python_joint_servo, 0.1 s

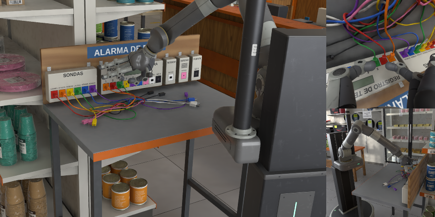R joints -2 41 37 98 -28 15 -63, 660 408 92, 36 49 -79, -33 86 38, 22, tips 0 -24 157, 30 125 156, 0 22 160, -30 124 158. Torso joints 729. Camera -1175 637 687, 91 -20 -36, -20 -98 4
arm.servo_j([-0.029, 0.723, 0.637, 1.712, -0.492, 0.267, -1.103])
arm.gripper.move(0.022)
arm.move_thumb(0.000, -0.024, 0.157)
arm.move_index(0.030, 0.125, 0.156)
arm.move_middle(0.000, 0.022, 0.160)
arm.move_ring(-0.030, 0.124, 0.158)
torso.move(0.729)

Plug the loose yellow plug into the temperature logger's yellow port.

arm.servo_j([-0.201, 0.624, 0.462, 1.773, -0.491, 0.221, -0.873])
arm.move_index(0.030, 0.125, 0.157)
arm.move_ring(-0.030, 0.126, 0.155)
torso.move(0.728)
